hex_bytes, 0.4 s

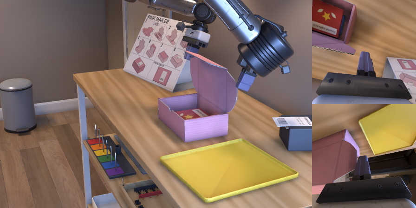R 260 451 1402, -39 92 -8, 22 1 -98, 0. L 120 451 1764, -34 91 -21, -50 1 86, 0. Base. Camera 645, 0 34 94, 100 1 0

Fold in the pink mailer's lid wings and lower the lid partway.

80A7DE8068027DA802FFF8017FB801800800800FFF800800800
